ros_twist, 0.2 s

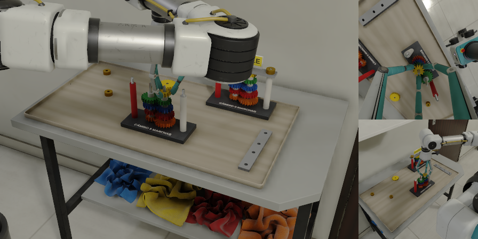R 499 -243 134, 0 0 -100, -54 84 0, 29, tips 0 -19 199, 18 11 199, -18 12 199. Base. Camera -379 -822 739, 71 43 -55, 52 -85 0

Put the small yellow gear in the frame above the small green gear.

twist: {linear: {x: 0.006, y: 0.004, z: 0.140}, angular: {x: 0.00, y: 0.00, z: 0.00}}
gripper: {position: 0.031}
thumb: {thumb_x: 0.000, thumb_y: -0.012, thumb_z: 0.000}
index: {index_x: 0.007, index_y: 0.006, index_z: 0.001}
middle: {middle_x: -0.008, middle_y: 0.006, middle_z: 0.001}
cmd_vel: {linear: {x: 0.000, y: 0.000}, angular: {z: 0.00}}
